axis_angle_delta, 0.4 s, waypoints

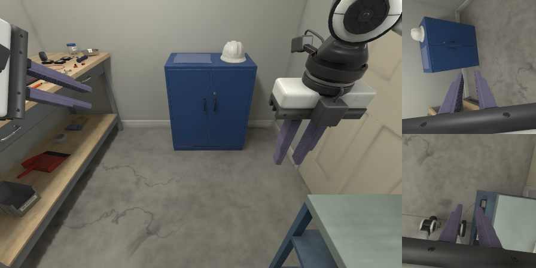R 444 -180 179, 14 0 -99, 0 -100 0, 30. L 521 247 277, 75 -23 -62, -64 -3 -76, 24. Base. Head 0 36. Camera 159 0 445, 81 0 -59, 0 -100 0

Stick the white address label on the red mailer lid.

right position: -0.1 0.0 0.1; rotation: -0.02 -1.00 0.02 0.2
left position: -0.1 0.1 0.1; rotation: 0.02 0.52 -0.85 0.5
base: 1.8 0.0 -0.1
